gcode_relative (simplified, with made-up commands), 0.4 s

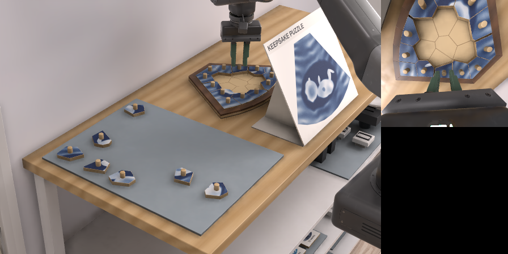R 714 -277 41, -1 0 -100, 71 70 0, 23. Base. Camera -273 1090 874, 55 -64 -53, -76 -65 1

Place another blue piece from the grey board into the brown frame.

G91 G1 X2.8 Y49.9 Z19.9 A0.1 B0.0 C2.8 S36.6
